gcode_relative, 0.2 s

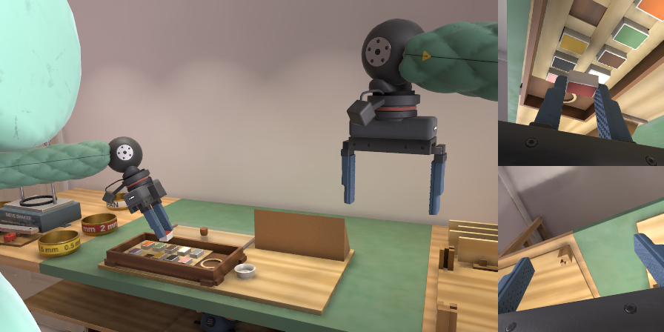R 604 -146 267, 0 0 -100, 0 100 0, 110. L 696 416 94, 14 -42 -90, 95 32 0, 31. Camera 6 -296 437, 82 54 -19, 55 -84 -3

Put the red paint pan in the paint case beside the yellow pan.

T1 G91 G1 X0.1 Y0.0 Z0.0
T2 G91 G1 X-17.6 Y30.5 Z-13.4 A-0.1 B-0.4 C-7.3 S25.3
